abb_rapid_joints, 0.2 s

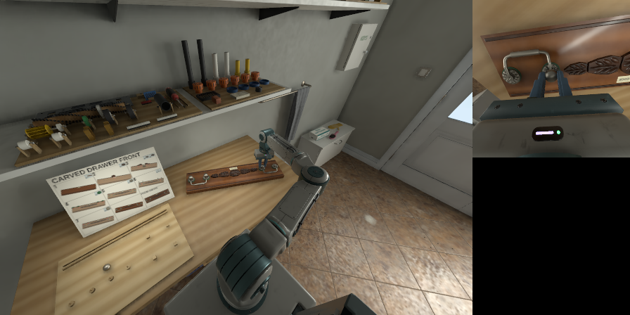R joints 93 89 87 77 -88 87 -164, 407 -511 60, 0 1 -100, 53 85 1, 23. Torso joints 586. Base. Camera -14 94 765, 55 -50 -67, -67 -74 0
MoveAbsJ [92.6,89.2,86.9,77.0,-88.2,87.2,-164.0], vmax, fine, tool0;
g_MoveTo 22.8;
Set_torso [586.5];
Set_base [0.0,0.0,0.0];

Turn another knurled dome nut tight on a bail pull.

MoveAbsJ [92.6,89.2,86.8,76.9,-88.1,87.1,-163.1], vmax, fine, tool0;
g_MoveTo 10.6;
